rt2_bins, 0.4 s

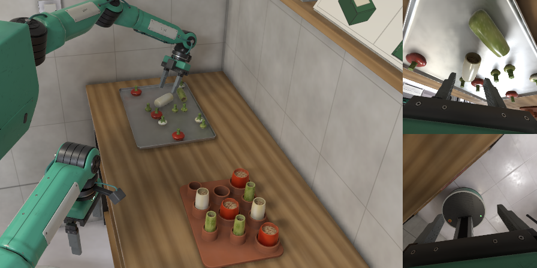R 396 -150 1040, 0 0 -100, 0 -100 0, 110. L 353 762 924, -23 -47 -85, 90 -44 0, 57. Base. Camera 767 -844 1854, -13 81 -57, 98 19 5

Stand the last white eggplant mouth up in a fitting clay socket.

0 128 128 128 128 128 128 0 129 128 93 128 128 128 123 128 128 128
